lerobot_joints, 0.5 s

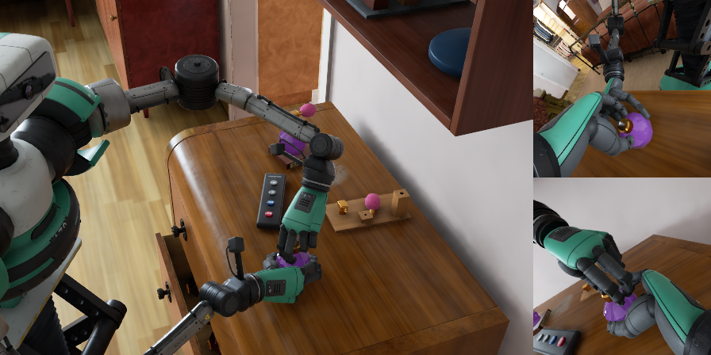R joints 40 11 -59 90 17 -27 94, 510 202 42, 2 92 -39, 100 -1 2, 65, tips 15 6 124, 23 85 126, 7 87 125, -10 43 56, -22 42 51. L joints 96 50 -97 78 129 -77 -86, 512 203 76, 2 0 -100, 28 96 0, 38, tips 16 -21 124, 24 -73 126, 6 -74 125, -10 -41 65, -21 -39 59. Torso joints 267. Base. Camera 649 -733 1020, -16 76 -63, 98 21 0
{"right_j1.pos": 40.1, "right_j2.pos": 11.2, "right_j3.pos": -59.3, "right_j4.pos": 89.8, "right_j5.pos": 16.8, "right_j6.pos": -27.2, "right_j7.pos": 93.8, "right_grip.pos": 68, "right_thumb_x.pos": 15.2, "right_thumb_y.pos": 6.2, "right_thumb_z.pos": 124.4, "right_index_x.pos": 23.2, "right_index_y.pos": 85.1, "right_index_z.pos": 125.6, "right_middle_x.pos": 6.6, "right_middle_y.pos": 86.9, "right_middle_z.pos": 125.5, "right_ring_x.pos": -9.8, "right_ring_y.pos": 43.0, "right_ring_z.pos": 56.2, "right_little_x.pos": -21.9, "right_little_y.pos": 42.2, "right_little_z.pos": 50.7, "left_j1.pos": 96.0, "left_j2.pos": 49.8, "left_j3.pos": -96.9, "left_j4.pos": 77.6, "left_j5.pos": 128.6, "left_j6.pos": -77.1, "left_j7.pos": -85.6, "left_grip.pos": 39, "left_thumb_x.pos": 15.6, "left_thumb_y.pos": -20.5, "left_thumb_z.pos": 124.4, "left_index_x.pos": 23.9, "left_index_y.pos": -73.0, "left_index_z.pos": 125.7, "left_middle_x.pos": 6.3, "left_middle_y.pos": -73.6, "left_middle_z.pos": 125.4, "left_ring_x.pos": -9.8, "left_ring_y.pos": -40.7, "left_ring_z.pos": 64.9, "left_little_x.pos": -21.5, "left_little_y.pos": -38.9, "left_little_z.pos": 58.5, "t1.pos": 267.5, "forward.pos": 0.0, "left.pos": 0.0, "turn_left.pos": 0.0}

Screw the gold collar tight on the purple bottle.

{"right_j1.pos": 40.1, "right_j2.pos": 11.2, "right_j3.pos": -59.3, "right_j4.pos": 89.9, "right_j5.pos": 16.7, "right_j6.pos": -27.3, "right_j7.pos": 93.8, "right_grip.pos": 52, "right_thumb_x.pos": 17.4, "right_thumb_y.pos": 41.0, "right_thumb_z.pos": 119.2, "right_index_x.pos": 22.6, "right_index_y.pos": 69.2, "right_index_z.pos": 124.6, "right_middle_x.pos": 6.6, "right_middle_y.pos": 72.2, "right_middle_z.pos": 123.1, "right_ring_x.pos": -10.0, "right_ring_y.pos": 42.8, "right_ring_z.pos": 56.1, "right_little_x.pos": -21.6, "right_little_y.pos": 42.2, "right_little_z.pos": 50.5, "left_j1.pos": 105.5, "left_j2.pos": 65.3, "left_j3.pos": -108.2, "left_j4.pos": 104.5, "left_j5.pos": 104.4, "left_j6.pos": -43.8, "left_j7.pos": -21.7, "left_grip.pos": 39, "left_thumb_x.pos": 15.4, "left_thumb_y.pos": -20.6, "left_thumb_z.pos": 124.4, "left_index_x.pos": 23.8, "left_index_y.pos": -73.4, "left_index_z.pos": 125.5, "left_middle_x.pos": 6.3, "left_middle_y.pos": -74.1, "left_middle_z.pos": 125.6, "left_ring_x.pos": -9.8, "left_ring_y.pos": -40.8, "left_ring_z.pos": 66.2, "left_little_x.pos": -21.4, "left_little_y.pos": -39.0, "left_little_z.pos": 59.4, "t1.pos": 266.9, "forward.pos": 0.0, "left.pos": -0.1, "turn_left.pos": 0.0}
